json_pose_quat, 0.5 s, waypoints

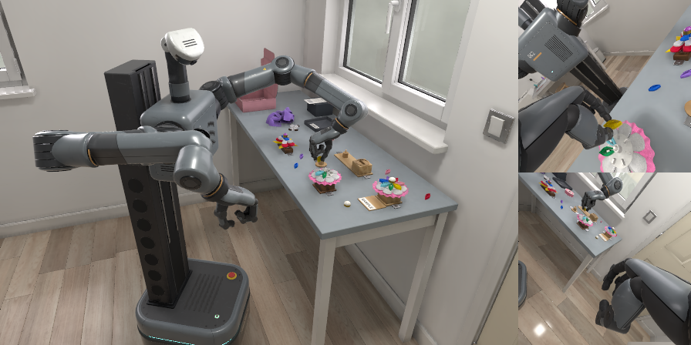R 343 -405 203, -1 0 -100, 74 67 -1, 8, tips 17 29 108, 25 63 109, 6 44 75, -13 40 67. L 513 143 124, 0 0 -100, 99 13 0, 2, tips 16 -34 123, 25 -60 125, 6 -45 64, -14 -42 56. Base. Camera 546 -1099 757, -18 85 -49, 98 20 -1
{"right": {"position": [0.343, -0.405, 0.203], "rotation": [0.003, -0.404, -0.915, 0.002], "gripper": 0.008, "thumb": [0.017, 0.029, 0.108], "index": [0.025, 0.063, 0.109], "middle": [0.006, 0.044, 0.075], "ring": [-0.013, 0.040, 0.067]}, "left": {"position": [0.513, 0.143, 0.124], "rotation": [0.001, -0.659, -0.752, 0.001], "gripper": 0.002, "thumb": [0.016, -0.034, 0.123], "index": [0.025, -0.060, 0.125], "middle": [0.006, -0.045, 0.064], "ring": [-0.014, -0.042, 0.056]}, "base": [0.000, 0.000, 0.000]}

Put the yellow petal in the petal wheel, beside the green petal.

{"right": {"index": [0.026, 0.063, 0.109], "ring": [-0.013, 0.040, 0.066]}, "left": {"position": [0.560, 0.110, 0.116], "rotation": [-0.003, -0.377, -0.926, 0.000], "gripper": 0.000, "thumb": [0.018, -0.040, 0.121], "index": [0.025, -0.054, 0.122], "ring": [-0.013, -0.042, 0.056]}}
